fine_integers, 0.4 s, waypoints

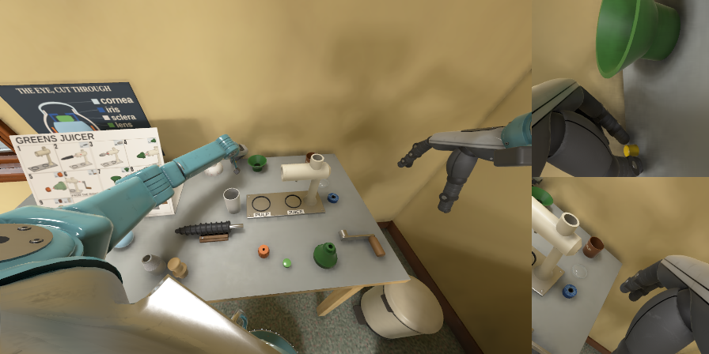R 486 -124 295, 0 0 -100, 87 49 0, 96, tips 15 -12 123, 21 106 124, 4 106 125. L 645 471 14, 12 54 -84, -98 22 0, 8, tips 14 -31 125, 15 -64 125, 6 -44 75. Base. Camera 127 38 545, 63 33 -70, 46 -89 0
48625,-12352,29457,15902,27086,-18,9600,1503,-1203,12307,2121,10565,12424,407,10634,12532,64480,47055,1416,-16513,20658,4939,834,1449,-3060,12463,1516,-6428,12549,637,-4360,7469,0,0,0

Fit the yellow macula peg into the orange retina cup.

48653,-12327,29454,15902,27086,-23,9600,1500,-1198,12309,2123,10560,12426,403,10630,12534,64425,47105,1217,-16526,20678,4954,0,1555,-3861,12471,1617,-5555,12586,633,-4358,7476,-8,-14,1
